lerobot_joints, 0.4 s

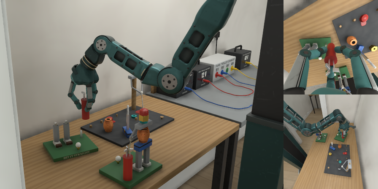R joints -18 19 97 12 -77 162, 519 167 133, 2 1 -100, -80 -60 -2, 24, tips 0 -20 152, 18 10 152, -18 10 152. Torso joints 753. Camera -384 936 606, 60 -72 -34, -77 -64 2
{"j1.pos": -18.0, "j2.pos": 19.5, "j3.pos": 96.8, "j4.pos": 12.5, "j5.pos": -76.8, "j6.pos": 162.2, "grip.pos": 16, "thumb_x.pos": 0.0, "thumb_y.pos": -19.7, "thumb_z.pos": 152.1, "index_x.pos": 17.8, "index_y.pos": 10.3, "index_z.pos": 152.2, "middle_x.pos": -17.8, "middle_y.pos": 10.3, "middle_z.pos": 151.6, "t1.pos": 753.1}

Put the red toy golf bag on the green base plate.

{"j1.pos": -22.8, "j2.pos": 19.4, "j3.pos": 93.8, "j4.pos": 7.4, "j5.pos": -72.3, "j6.pos": 169.0, "grip.pos": 6, "thumb_x.pos": 0.0, "thumb_y.pos": -12.0, "thumb_z.pos": 149.1, "index_x.pos": 7.9, "index_y.pos": 4.3, "index_z.pos": 147.3, "middle_x.pos": -8.9, "middle_y.pos": 5.3, "middle_z.pos": 147.7, "t1.pos": 753.2}
